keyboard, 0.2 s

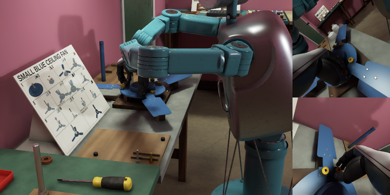R -100 538 1606, 0 100 0, -61 0 79, 16, tips 14 31 124, 24 62 125, 6 62 125. L -26 538 1479, 0 100 0, -22 0 -98, 17, tips 15 -30 124, 24 -63 125, 5 -61 124. Base. Camera 616, -1 36 93, 100 2 0

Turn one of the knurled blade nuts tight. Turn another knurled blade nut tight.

R> q16 L> q16 x1
